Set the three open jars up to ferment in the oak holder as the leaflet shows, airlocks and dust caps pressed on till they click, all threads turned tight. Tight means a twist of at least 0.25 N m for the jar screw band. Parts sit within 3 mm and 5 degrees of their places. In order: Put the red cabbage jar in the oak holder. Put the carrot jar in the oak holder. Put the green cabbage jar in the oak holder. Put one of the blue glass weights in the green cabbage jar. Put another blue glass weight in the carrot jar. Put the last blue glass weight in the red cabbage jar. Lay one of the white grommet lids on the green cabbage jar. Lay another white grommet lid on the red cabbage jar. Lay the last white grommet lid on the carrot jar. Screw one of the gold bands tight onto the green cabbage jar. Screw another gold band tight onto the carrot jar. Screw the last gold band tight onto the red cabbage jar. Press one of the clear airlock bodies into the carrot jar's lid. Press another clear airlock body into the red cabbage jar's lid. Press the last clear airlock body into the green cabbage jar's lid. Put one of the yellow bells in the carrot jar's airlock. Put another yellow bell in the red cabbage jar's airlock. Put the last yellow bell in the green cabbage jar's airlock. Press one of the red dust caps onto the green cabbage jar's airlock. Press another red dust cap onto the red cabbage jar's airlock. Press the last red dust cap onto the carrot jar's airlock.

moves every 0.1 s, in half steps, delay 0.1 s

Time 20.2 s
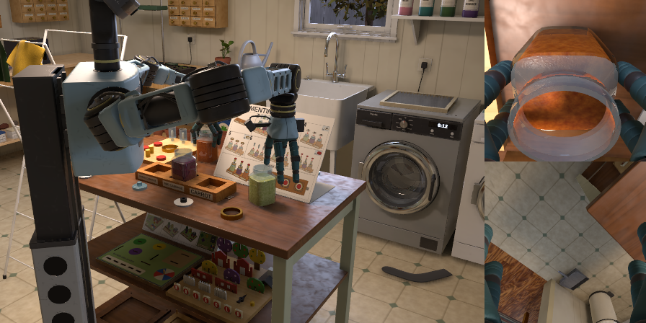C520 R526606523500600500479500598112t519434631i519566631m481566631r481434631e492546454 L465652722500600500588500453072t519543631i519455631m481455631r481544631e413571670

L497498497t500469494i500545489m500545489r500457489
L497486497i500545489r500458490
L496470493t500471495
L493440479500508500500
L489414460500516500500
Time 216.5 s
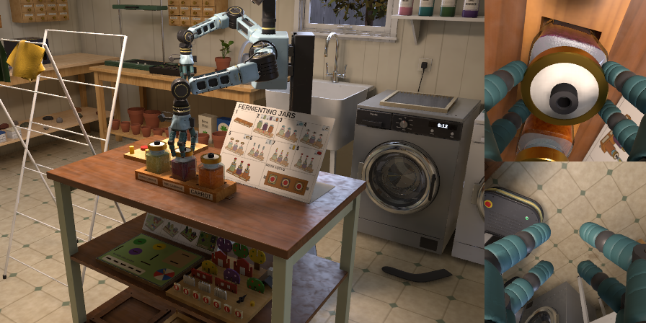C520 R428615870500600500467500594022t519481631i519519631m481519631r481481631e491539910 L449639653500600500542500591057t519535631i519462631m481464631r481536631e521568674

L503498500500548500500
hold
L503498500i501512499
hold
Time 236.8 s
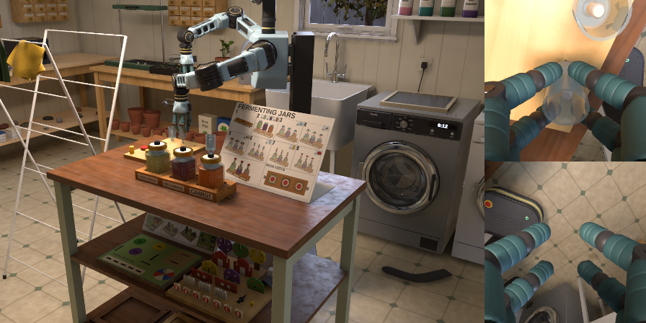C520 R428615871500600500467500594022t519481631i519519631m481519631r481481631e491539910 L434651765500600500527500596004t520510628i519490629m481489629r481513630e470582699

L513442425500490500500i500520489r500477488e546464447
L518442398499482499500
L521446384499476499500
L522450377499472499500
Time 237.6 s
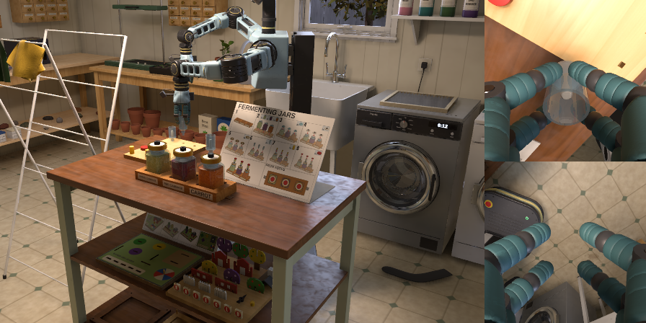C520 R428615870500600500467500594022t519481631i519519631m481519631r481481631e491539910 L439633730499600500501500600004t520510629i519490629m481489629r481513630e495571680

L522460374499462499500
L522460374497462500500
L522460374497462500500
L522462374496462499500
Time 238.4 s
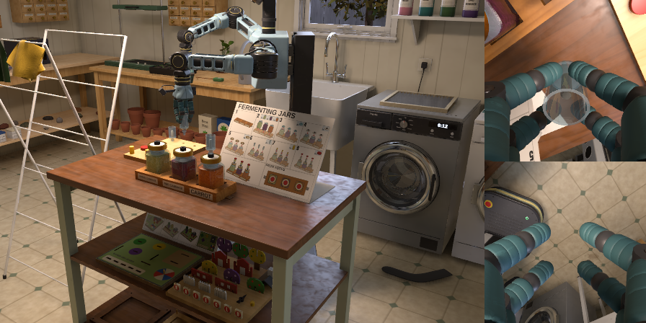C520 R428615870500600500467500594022t519481631i519519631m481519631r481481631e491539910 L447619685500600499458501591004t520510629i519490629m481489629r481513630e522566674

L524472373497474500500
L522480383497482500500
L519490397497488500500
L515502427
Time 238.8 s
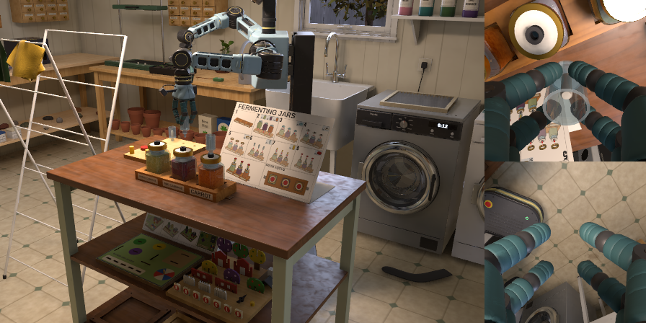C520 R428615870500600500467500594022t519481631i519519631m481519631r481481631e491539910 L450615663500600499445501584004t520510629i519490629m481489629r481513630e526567674

L509510455
L506510480
Lt499493497i500512494m500514493r500485493
L503500500m500513494
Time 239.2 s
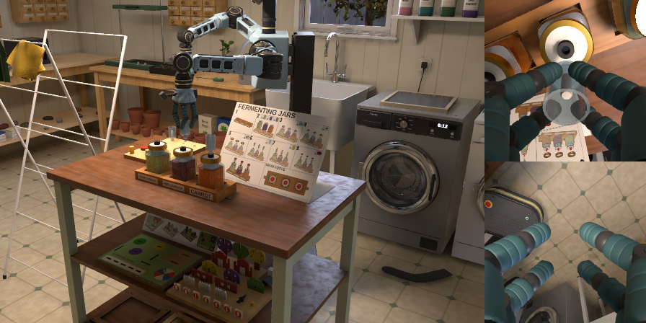C520 R428615870500600500467500594022t519481631i519519631m481519631r481481631e491539910 L451616655500600498444502583004t520510629i519490629m481489629r481513630e526566674

hold
Li500513494m500515493
hold
hold
L501498504
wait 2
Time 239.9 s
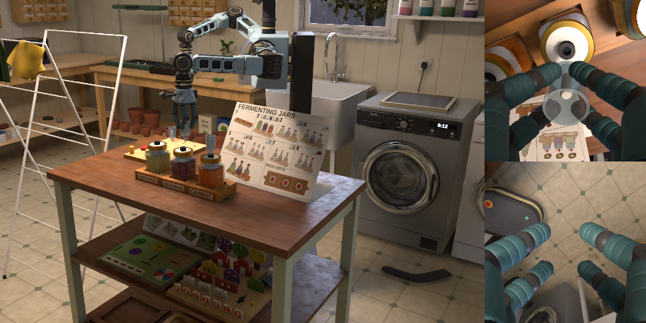C520 R428615870500600500467500594022t519481631i519519631m481519631r481481631e491539910 L451617655500600498444502583005t520510629i519489629m481488629r481513630e526566674

L503496503
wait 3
L494502494501500499500
L487508490
L487516490501500499500
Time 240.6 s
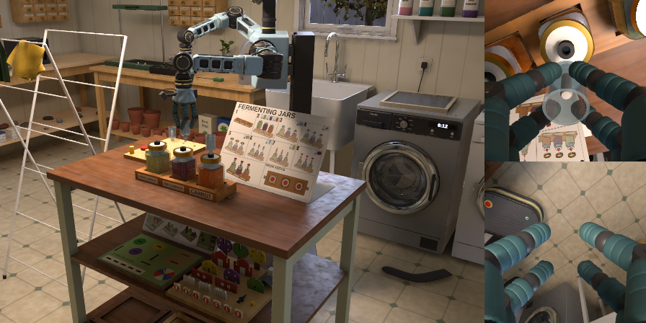C520 R428615870500600500467500594022t519481631i519519631m481519631r481481631e491539910 L451616655500600498444502583005t520510629i519489629m481488629r481513630e525566674

L493522493
L500520497
L501514501
L503508503
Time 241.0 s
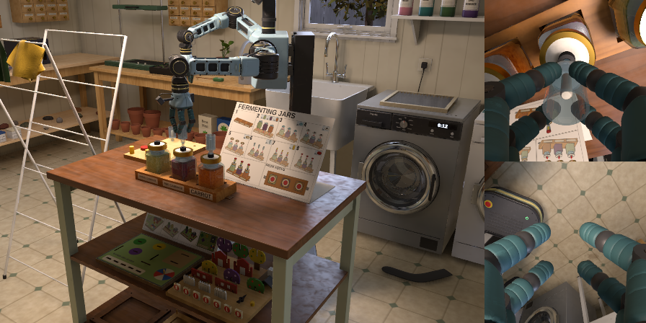C520 R428615870500600500467500594022t519481631i519519631m481519631r481481631e491539910 L449620653501600499444502583005t520510629i519489629m481488629r481513630e523567674

L503506503
hold
hold
hold
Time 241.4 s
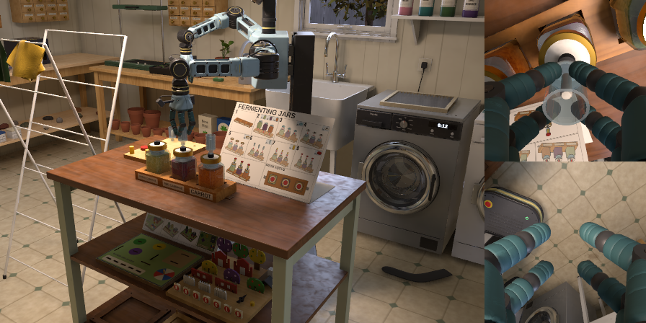C520 R428615870500600500467500594022t519481631i519519631m481519631r481481631e491539910 L449622653501600499444502583005t520510629i519489629m481488629r481513630e523567674

L503502503t499490496i500517492m500518491r500481491
L503508503t499487494i500521489m500522488r500477488
L503512503i500522488m500523487r500476487
L501514501
L501514501
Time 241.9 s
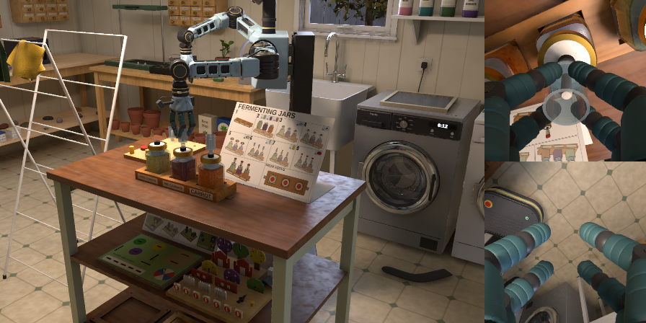C520 R428615870500600500467500594022t519481631i519519631m481519631r481481631e491539910 L449623653501600498444502583004t520510629i519490629m481489629r481513630e523567674

L501514501
L501518501t499485492i500524485m500526485r500473484
L501522501t499483491i500527483m500529482r500470482
L501522499501500499500t499481489i500530480m500532479r500467478
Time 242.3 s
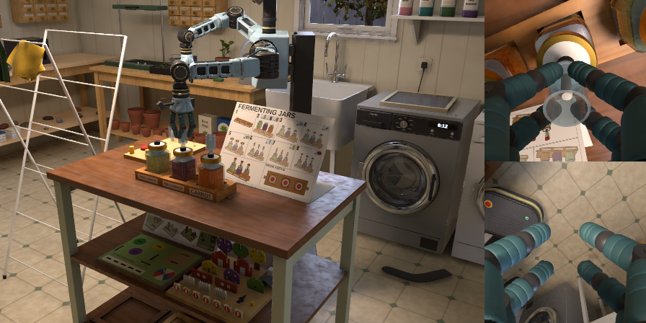C520 R429615871500600500467500594022t519481631i519519631m481519631r481481631e490539910 L449624653501600498444502583002t520509628i519491628m481489629r481513629e523567674

L503518500
L503510500m500531479
L503500500
L503494500
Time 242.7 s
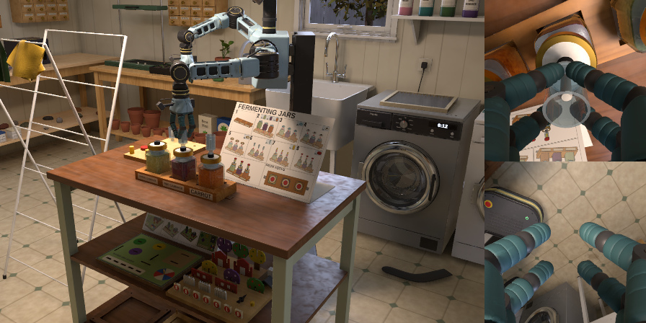C520 R428615871500600500467500594022t519481631i519519631m481519631r481481631e490539910 L449624653501600499444502583000t520508627i519491628m481490629r481512629e522567674

L503490500
hold
L503490503
hold
hold
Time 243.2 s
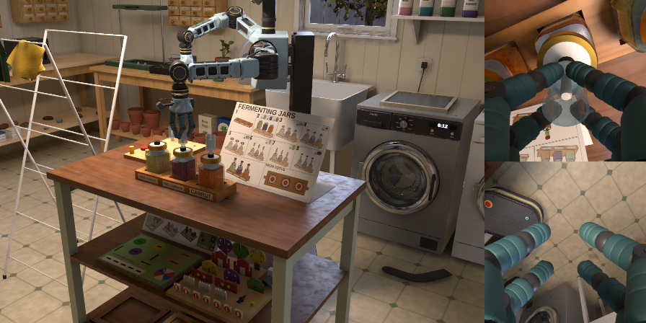C520 R428615870500600500467500594022t519481631i519519631m481519631r481481631e491539910 L449624653502600499444502583001t520508627i519491628m481490629r481512629e523567674

hold
L503496503t499487493i500523486m500525485r500474485
L503500503t500495498i500508496m500509496r500491496
L503498503t500501500i500499500m500499500r500501500
L503494503t500503500i500498500m500497500r500503500
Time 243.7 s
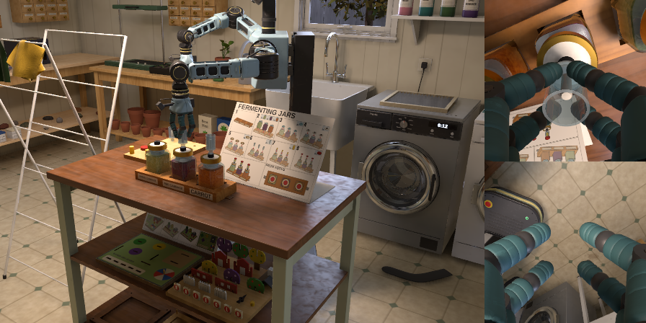C520 R428615870500600500467500594022t519481631i519519631m481519631r481481631e491539910 L449624653501600499444502583004t520509628i519489629m481489629r481513629e523567674

L503482503t499504500i500497500m500496500r500504500
L501468501t499514502i500487501m500487501r500512501
L503446503t499517502i500484501m500485501r500514501
L503434506t499511502i500490502m500491501r500507501
